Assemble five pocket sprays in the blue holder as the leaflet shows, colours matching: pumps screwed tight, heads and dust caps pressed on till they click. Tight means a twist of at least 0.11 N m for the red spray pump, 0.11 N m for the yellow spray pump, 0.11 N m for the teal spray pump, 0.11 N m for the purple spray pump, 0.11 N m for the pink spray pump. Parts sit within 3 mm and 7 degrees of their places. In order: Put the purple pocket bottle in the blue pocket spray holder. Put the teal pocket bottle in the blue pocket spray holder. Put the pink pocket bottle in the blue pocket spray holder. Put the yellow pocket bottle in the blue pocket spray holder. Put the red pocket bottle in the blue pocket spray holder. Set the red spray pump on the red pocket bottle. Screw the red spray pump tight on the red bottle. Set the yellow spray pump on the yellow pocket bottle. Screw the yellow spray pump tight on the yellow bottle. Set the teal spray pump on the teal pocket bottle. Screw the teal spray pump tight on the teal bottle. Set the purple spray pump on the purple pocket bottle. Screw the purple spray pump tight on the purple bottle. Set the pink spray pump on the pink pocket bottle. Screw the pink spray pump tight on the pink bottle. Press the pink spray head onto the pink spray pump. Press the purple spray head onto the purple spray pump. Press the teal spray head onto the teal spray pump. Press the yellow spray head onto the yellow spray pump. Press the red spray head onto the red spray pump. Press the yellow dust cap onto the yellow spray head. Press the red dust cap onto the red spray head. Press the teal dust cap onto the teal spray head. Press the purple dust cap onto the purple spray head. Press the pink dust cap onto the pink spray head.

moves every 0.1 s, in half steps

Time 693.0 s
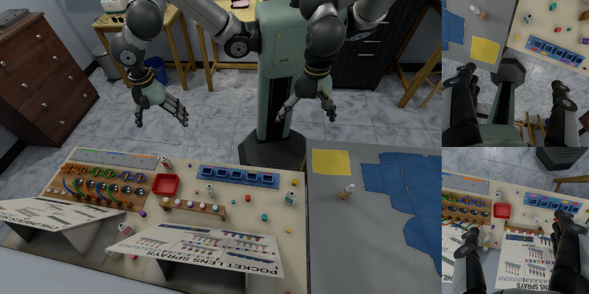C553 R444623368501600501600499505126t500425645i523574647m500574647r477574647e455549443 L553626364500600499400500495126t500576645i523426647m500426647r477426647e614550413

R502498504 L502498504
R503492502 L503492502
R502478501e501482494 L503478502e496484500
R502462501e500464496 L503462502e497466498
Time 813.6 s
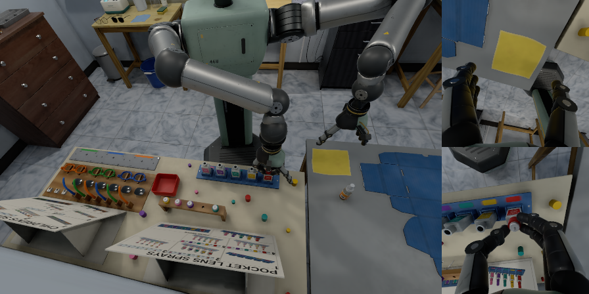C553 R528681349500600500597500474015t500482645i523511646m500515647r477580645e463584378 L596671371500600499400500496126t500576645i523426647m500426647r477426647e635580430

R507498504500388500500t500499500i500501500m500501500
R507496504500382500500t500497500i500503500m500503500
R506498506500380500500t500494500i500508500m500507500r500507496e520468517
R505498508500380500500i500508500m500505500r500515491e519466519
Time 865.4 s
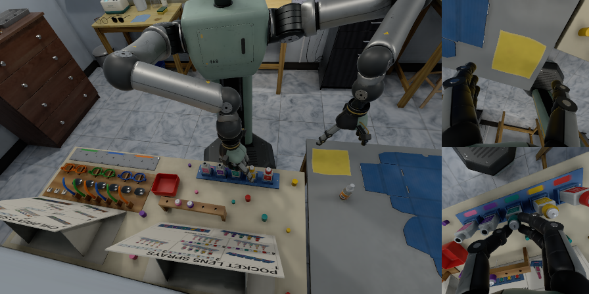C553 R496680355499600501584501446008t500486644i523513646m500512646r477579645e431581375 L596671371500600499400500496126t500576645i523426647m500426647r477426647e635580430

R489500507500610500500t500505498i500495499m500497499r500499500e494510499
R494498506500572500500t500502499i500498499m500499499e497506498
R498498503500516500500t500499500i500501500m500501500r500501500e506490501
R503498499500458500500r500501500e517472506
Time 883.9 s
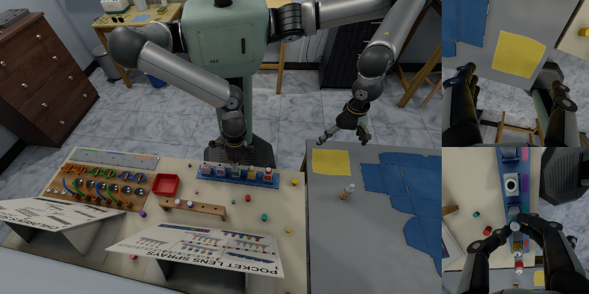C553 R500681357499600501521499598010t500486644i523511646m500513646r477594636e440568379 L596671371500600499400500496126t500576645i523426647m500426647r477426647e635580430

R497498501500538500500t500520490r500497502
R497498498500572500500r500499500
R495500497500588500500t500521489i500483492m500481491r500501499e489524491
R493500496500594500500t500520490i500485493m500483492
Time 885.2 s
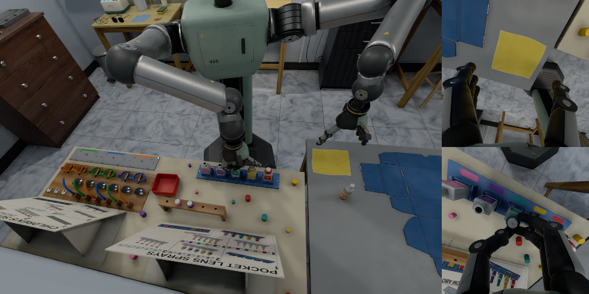C553 R499681356500600501595500532000t500491642i523512646m500505643r477586642e434577376 L596671371500600499400500496126t500576645i523426647m500426647r477426647e635580430

Rt500488503i500508500m500516504r500512491
Rt500486503i500509501m500515504
Rt500486503i500509501r500506495
Rt500492502i500504501
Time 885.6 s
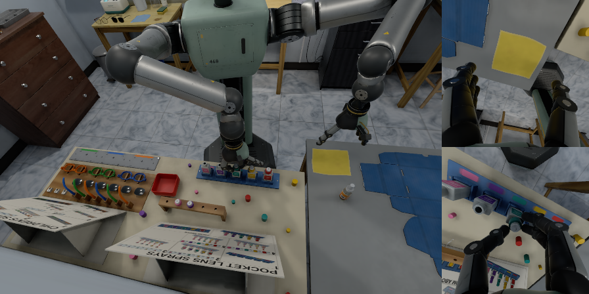C553 R499681356500600501595500532023t500479645i523520647m500519646r477594637e434577376 L596671371500600499400500496126t500576645i523426647m500426647r477426647e635580430

Rt500498500i500501500
R499498502498496499500i500499500
R501498503498472499500e510488504
R502498504500450500500
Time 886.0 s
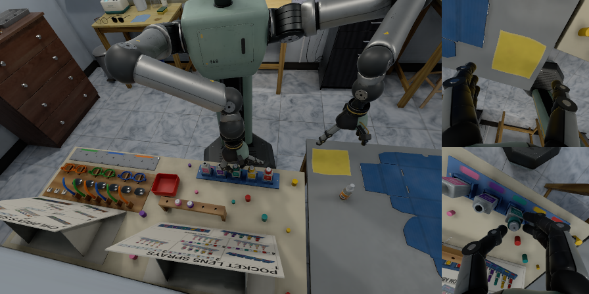C553 R499681356500600501592499540026t500477645i523521647m500520647r477594636e435576376 L595671371500600499400500496126t500576645i523426647m500426647r477426647e635580430

R500498504500460500500
hold
R496500502500498500500
hold
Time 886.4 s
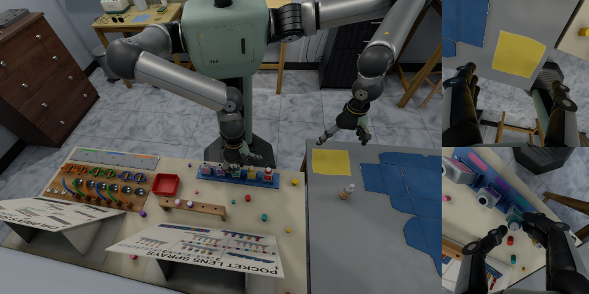C553 R499681356500600501583499555026t500477645i523521647m500521647r477594636e436574377 L596671371500600499400500496126t500576645i523426647m500426647r477426647e635580430

Rt500501500i500498500m500499500r500508493
Rt500502499i500498499m500498499
R498498503500502500500t500508498i500494498m500493498r500505496
Rt500502500i500497500m500497500r500505495
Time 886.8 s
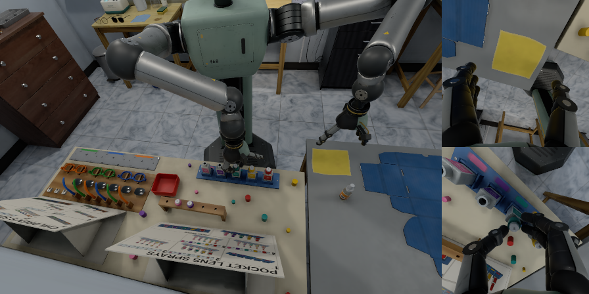C553 R499681356500600501584499555019t500481644i523517646m500517646r477599633e436574377 L596671371500600499400500496126t500576645i523426647m500426647r477426647e635580430

Rt500503501i500497501m500497501
Rt500502501i500497501m500497501
Rt500504500i500496500m500496500
Rt500499500i500495500m500499500
Rt500499500i500495500
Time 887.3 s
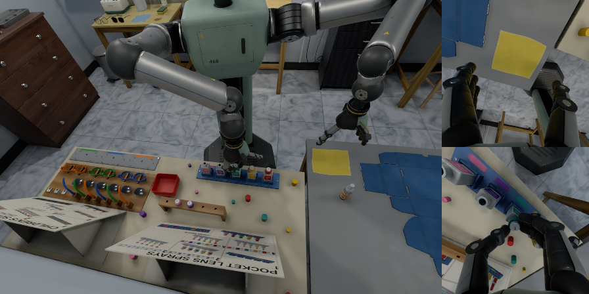C553 R499681356500600501584499555016t500482645i523513646m500516647r477598633e436574377 L596671371500600499400500496126t500576645i523426647m500426647r477426647e635580430

Ri500495500
Ri500495500
Rt500507498i500495498m500494498r500504496
Rt500519492i500487494m500485494r500501499
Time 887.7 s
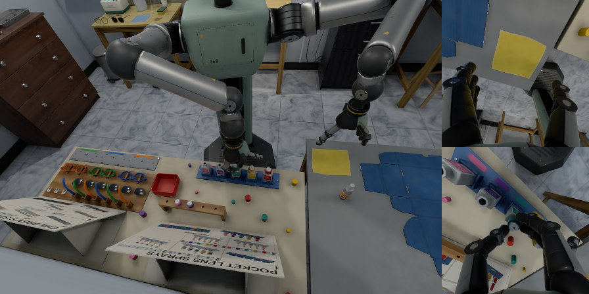C553 R499681356500600501584499554016t500481645i523510647m500515647r477598633e436574377 L596671371500600499400500496126t500576645i523426647m500426647r477426647e635580430

Rt500528486i500480489m500478490r500498502
R499498502500506500500t500525487i500482490m500481491r500495504
R497498501500530500500t500520490i500484492m500484493r500495504
R494498499500556500500r500495504
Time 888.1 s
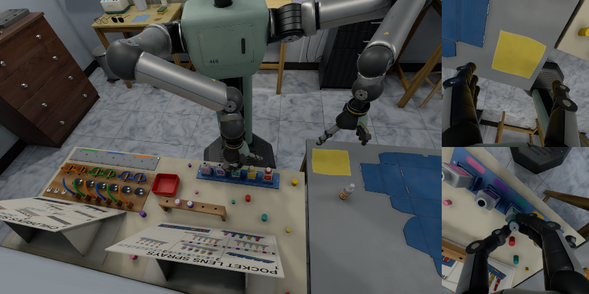C553 R499681356500600501586500551010t500485644i523509646m500512646r477595636e435575377 L596671371500600499400500496126t500576645i523426647m500426647r477426647e635580430

R494498499500568500500t500521490i500483491m500483493r500496503
R493500500500568500500t500520490r500497502e493514496
R494498501500544500500t500522489i500483491m500481491
R498498503t500525487i500481490m500478489
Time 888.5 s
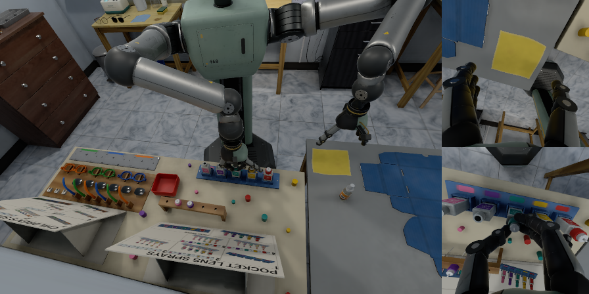C553 R498681355500600501600500505011t500485643i523507645m500514646r477589640e433578376 L595671371500600499400500496126t500576645i523426647m500426647r477426647e635580430

Rt500528485i500480489m500474487r500499501
hold
Rt500521489i500485492m500480491
Rt500507497i500495498m500493498
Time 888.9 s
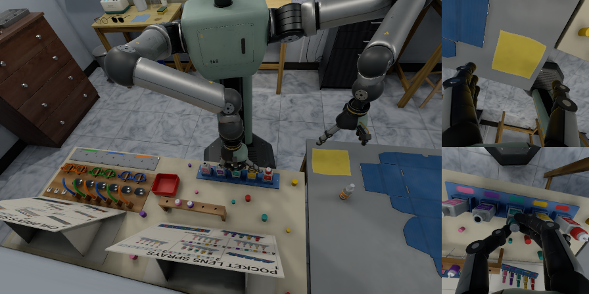C553 R498681355500600501600500505011t500485643i523507645m500514646r477587641e433578376 L596671371500600499400500496126t500576645i523426647m500426647r477426647e635580430

Rt500499500i500501500m500500501r500501499
Rm500501500
Rt500499500i500501500
Ri500501500r500504498
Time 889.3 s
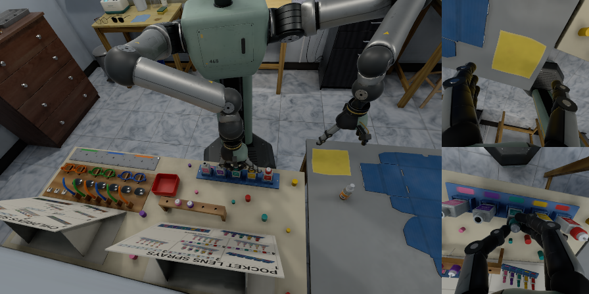C553 R498681356500600501600500504017t500482644i523508646m500517647r477585643e433578376 L596671371500600499400500496126t500576645i523426647m500426647r477426647e635580430

Rt500498500i500503500m500501499
Rt500494500i500510500m500505499r500508495
Rt500492500i500515500m500505499r500510492
Rt500493501i500513501m500504500r500510492
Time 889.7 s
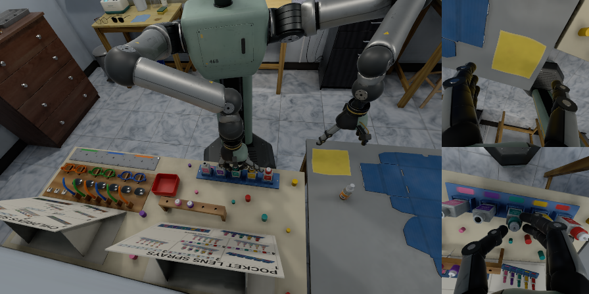C553 R498681355500600501600500504027t500477644i523518646m500521646r477593637e433578376 L596671371500600499400500496126t500576645i523426647m500426647r477426647e635580430

Rt500497501i500506501r500508494
Rt500500501m500500501r500506495
Rt500502500
Rr500505496
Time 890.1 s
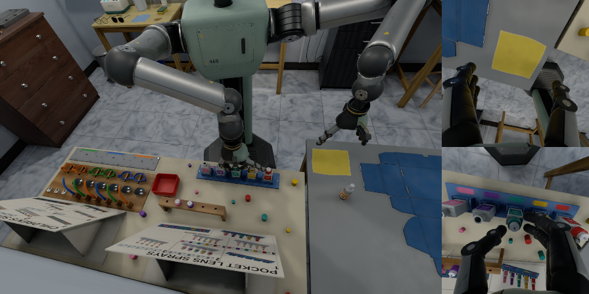C553 R498681355500600501600500504029t500475645i523522646m500522647r477598633e433578376 L596671371500600499400500496126t500576645i523426647m500426647r477426647e635580430

hold
R499496502t500500501m500501500
R497484501498496499500t500499500i500501500
R494470499498490499500
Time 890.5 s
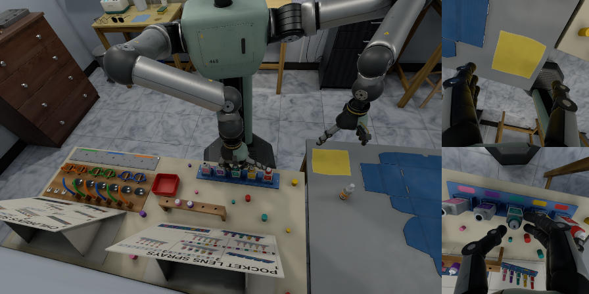C553 R498679355500600500600500506029t500476645i523522646m500522647r477602630e433577376 L596671371500600499400500496126t500576645i523426647m500426647r477426647e635580430

R480454487500476500500
R462444474500462500500
R445452459500450500500
R435470450500442500500t500501500
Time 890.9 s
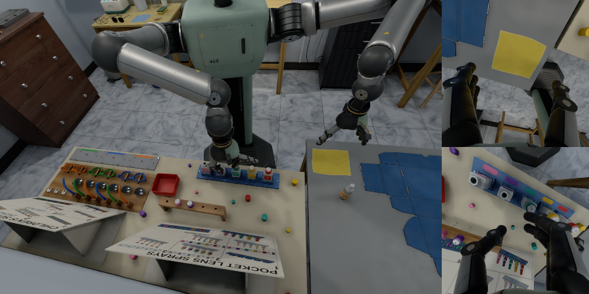C553 R491670349500600501595499531030t500475645i523523646m500523647r477602630e428570379 L596671371500600499400500496126t500576645i523426647m500426647r477426647e635580430

R432486446500440500500e480478513
R432494446500440500500
R431500445499438502500
R430508447499440502500
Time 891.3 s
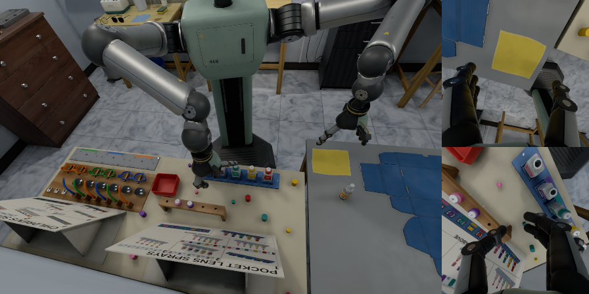C553 R475669336500600501568499574029t500476645i523523646m500523647r477602630e423567382 L596671371500600499400500496126t500576645i523426647m500426647r477426647e635580430

R430512447498446499500e482518496
R431516448498454499500e480532490
R439522455500468500500e487538487
R455520467499482502500e495530490
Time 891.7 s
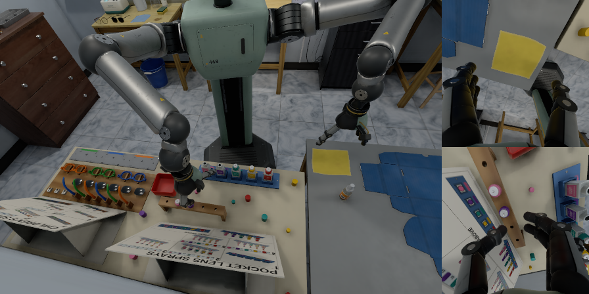C553 R462673325500600501543499590029t500476645i523523646m500523647r477602630e419571380 L595671371500600499400500496126t500576645i523426647m500426647r477426647e635580430

R469516478e498522492
R483510489e500518493
R492506497500500500500
hold
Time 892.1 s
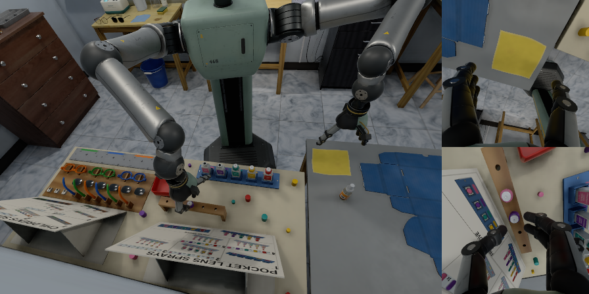C553 R458675322500600501541499591029t500476645i523523646m500523647r477602630e418575379 L596671371500600499400500496126t500576645i523426647m500426647r477426647e635580430

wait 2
R499498502
R499500502
R499512502
R499526502
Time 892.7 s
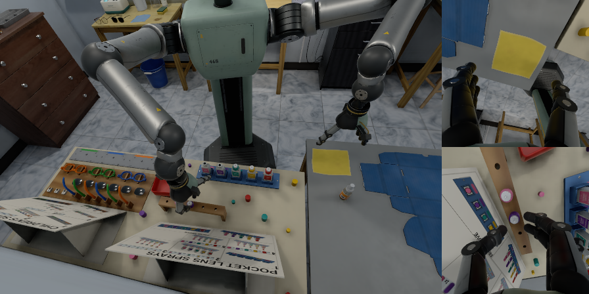C553 R459677322500600501541499591029t500476645i523523646m500523647r477602630e418576379 L596671371500600499400500496126t500576645i523426647m500426647r477426647e635580430

R499528502
R499524502
R499516502498500499500
R498510503
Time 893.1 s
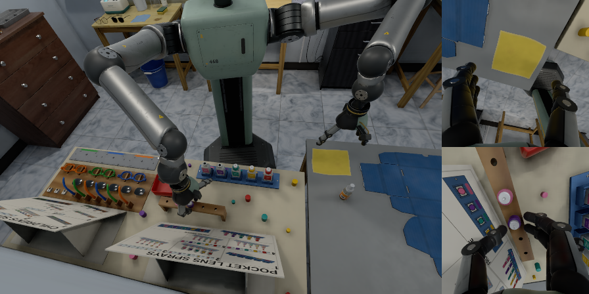C553 R459682322500600501542499591029t500476645i523523646m500523647r477602630e418579378 L596671371500600499400500496126t500576645i523426647m500426647r477426647e635580430

hold
hold
Rt500502500i500499500m500497499
Rt500505500i500495500m500494499
Rm500494500
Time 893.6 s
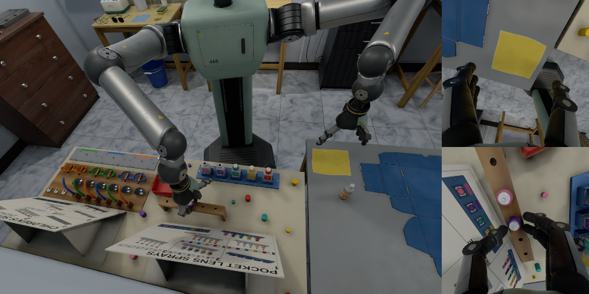C553 R459682322500600501541499591023t500479645i523521647m500519646r477602630e418579378 L596671371500600499400500496126t500576645i523426647m500426647r477426647e635580430

Rt500505500i500495500m500495500
Rt500505500i500495500m500495500
Rt500505500i500495500m500495500
R499500502t500505500i500495500m500495500
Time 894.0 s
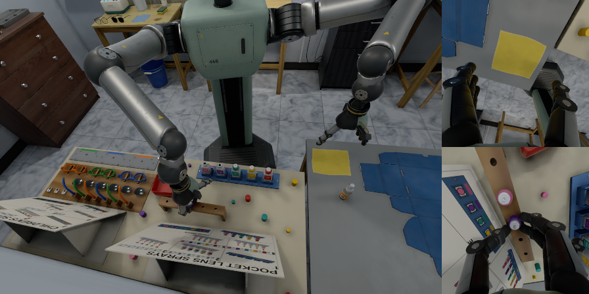C553 R459682322500600500541499591013t500484645i523515647m500514647r477602630e418579378 L596671371500600499400500496126t500576645i523426647m500426647r477426647e635580430

Rt500505500i500495500m500495500
Rt500501499i500499499m500499499
Rt500504498i500497498m500497498r500499501
Rt500507497i500495498m500494498r500495504
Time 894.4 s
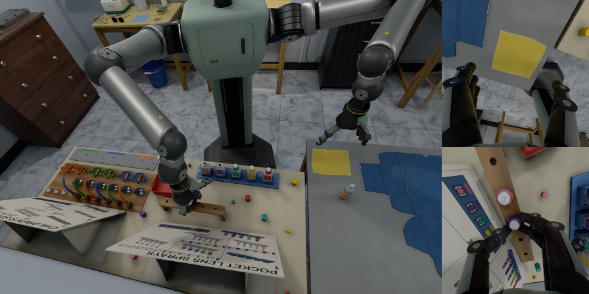C553 R459682322500600501541499591011t500485645i523514646m500513646r477602630e418579378 L596671371500600499400500496126t500576645i523426647m500426647r477426647e635580430

Rt500508497i500494498m500493498r500494505
R498496503t500508497r500494505
R498490503i500494498r500494505
R497480501r500494505
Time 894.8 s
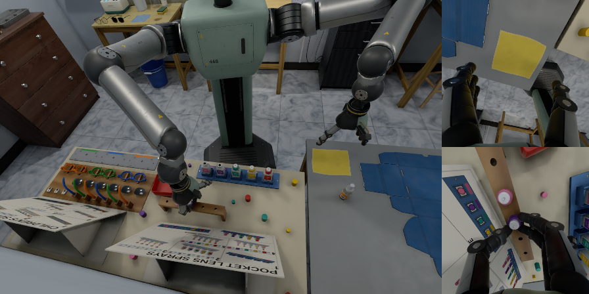C553 R459681322500600500541499591009t500486645i523513646m500512646r477595636e418579378 L596671371500600499400500496126t500576645i523426647m500426647r477426647e635580430

R499464502r500493505
R498450503
R498442503
R498444503r500497502
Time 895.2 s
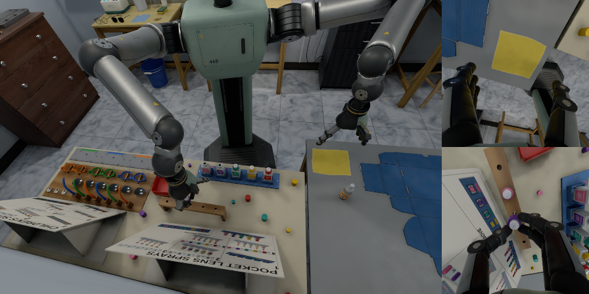C553 R459671322500600500541500591009t500486645i523513646m500512646r477589640e417574380 L596671371500600499400500496126t500576645i523426647m500426647r477426647e635580430

R498452503
R498468503
R499484502
R499494502
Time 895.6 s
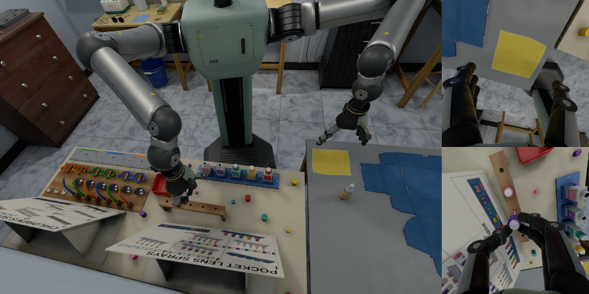C553 R459665322500600500541500591009t500486645i523513646m500512646r477587641e417570381 L596671371500600499400500496126t500576645i523426647m500426647r477426647e635580430

hold
hold
R501492510500488500500
R506484518500474500500
R513482529500452500500e504472512
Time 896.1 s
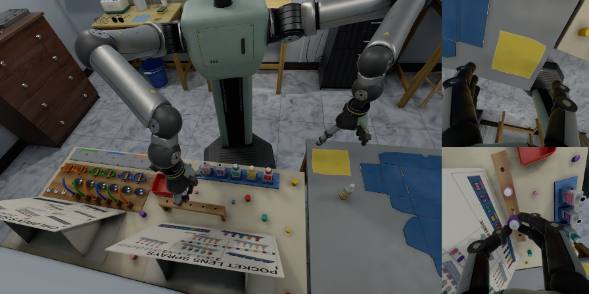C553 R460663324500600501533499594009t500486645i523513646m500512646r477587641e417568382 L596671371500600499400500496126t500576645i523426647m500426647r477426647e635580430

R518484539500432500500
R519486545500420500500
R518488542500416500500e495482511
R516492538500416500500e496490507
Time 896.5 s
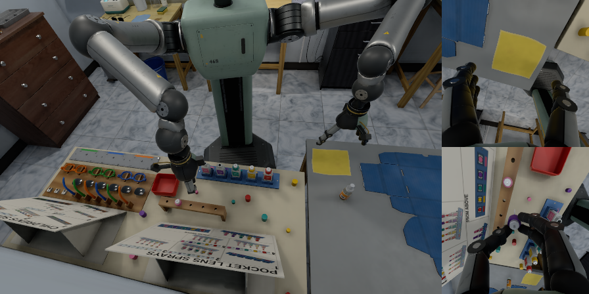C553 R464661332500600500477500597009t500486645i523513646m500512646r477587641e416562386 L596671372500600499400500496126t500576645i523426647m500426647r477426647e635580430

R516494538501414498500
R517494537501414498500
R515494536500416500500
R515496536500414500500
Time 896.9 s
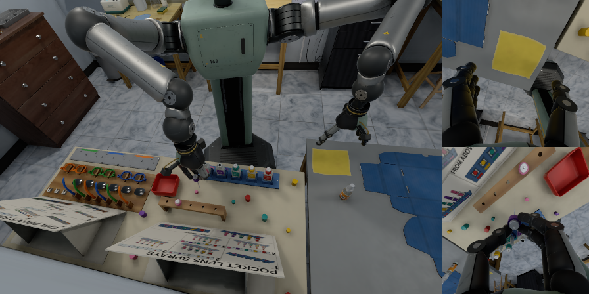C553 R468660340500600501423499564009t500486645i523513646m500512646r477587641e416558388 L595671371500600499400500496126t500576645i523426647m500426647r477426647e635580430

R515496536500414500500e500494504
R515498536500416500500
R515498536501414498500
R516498538501414498500
